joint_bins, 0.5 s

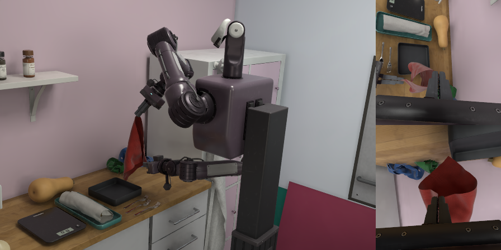R joints -11 -6 -57 94 65 -4 -9, 455 21 1019, 96 -14 -24, 14 99 -1, 2. L joints 135 -14 -123 88 -84 22 86, 508 29 1246, 40 48 -78, 91 -10 41, 2. Torso joints 882. Base. Camera -764 1255 1708, 60 -75 -27, -77 -64 6

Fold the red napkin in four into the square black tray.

129 143 130 151 125 106 100 7 133 137 129 140 142 127 137 6 128 128 128 128
